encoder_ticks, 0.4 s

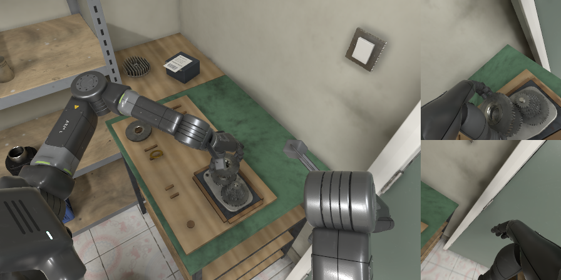R joints 118 24 -65 78 -110 103 -131, 580 -110 346, 0 0 -100, 100 0 0, 96, tips 15 -12 123, 21 106 124, 4 106 125, -13 107 122, -28 104 102. L joints 117 54 -101 112 67 -75 66, 544 237 129, 0 4 -100, -100 -10 0, 80, tips 15 1 125, 24 -94 126, 6 -94 125, -10 -43 56, -22 -42 51. Torso joints 191. Base. Camera 259 -204 842, 30 58 -76, 89 -45 2
3386,2316,1304,2940,795,3217,558,96,15,-12,123,21,106,124,4,106,125,-13,107,122,-28,104,102,3381,2659,893,3317,2806,1198,2804,80,15,1,125,24,-94,126,6,-94,125,-10,-43,56,-22,-42,51,191,0,0,2048

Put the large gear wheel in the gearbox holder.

3386,2316,1304,2941,795,3217,558,96,15,-12,123,21,106,124,4,106,125,-13,107,122,-28,104,102,3370,2664,890,3328,2785,1205,2816,65,16,-28,125,23,-79,126,6,-79,124,-10,-42,56,-21,-42,51,191,0,0,2048
